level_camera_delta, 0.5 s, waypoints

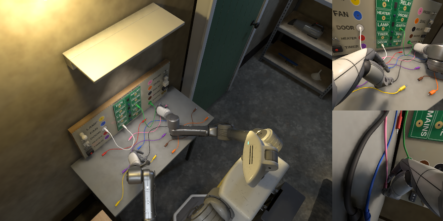R 74 1481 1015, 26 50 82, -95 0 30, 10, tips 15 32 134, 16 69 135, 7 47 80, -11 43 71. L -53 1390 598, 48 77 43, 67 0 -75, 9, tips 16 -32 135, 17 -68 135, 7 -47 80, -11 -44 71. Base. Camera 1492, 5 83 55, 100 -6 0

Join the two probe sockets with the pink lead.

R500501500500500500490t501508500i501493500m500500499r500501499 L500500501500500500501i499499499m500500500r500500500 B500500500
